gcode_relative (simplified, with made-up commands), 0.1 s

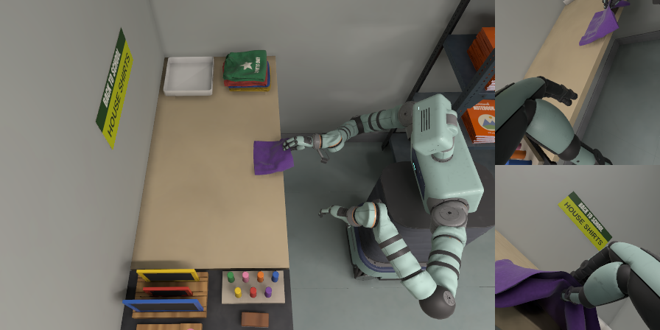R 650 -164 860, 80 0 -60, 60 0 80, 0, tips 13 30 106, 19 42 105, 5 43 107. L 500 191 929, -1 0 -100, -87 50 1, 81, tips 13 10 103, 18 -89 104, 3 -90 105. Base. Camera 800 681 2129, 1 -52 -86, -100 1 -1

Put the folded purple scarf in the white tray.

T1 G91 G1 X5.8 Y0.1 Z8.4 A0.2 B1.4 C0.0 S0.0
T2 G91 G1 X0.0 Y0.0 Z0.0 A0.0 B0.0 C0.0 S80.3
